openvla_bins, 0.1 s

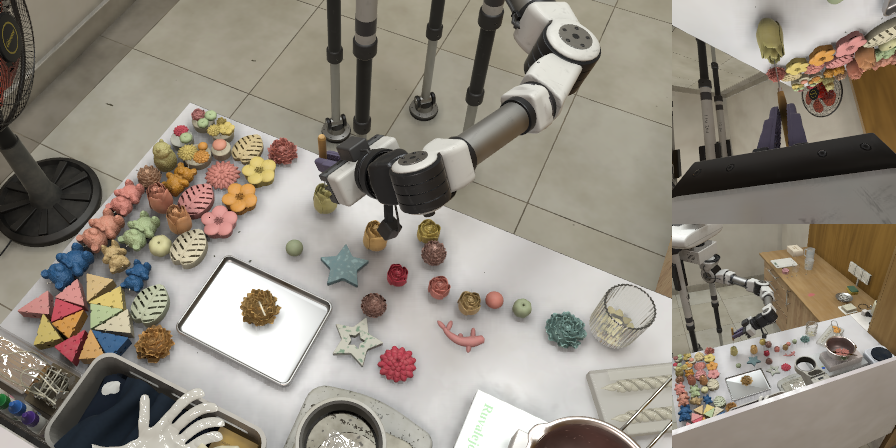R -12 -95 992, -52 -20 83, -75 56 -34, 10. Camera 1681, -2 -53 -85

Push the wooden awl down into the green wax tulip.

128 128 129 128 128 128 0
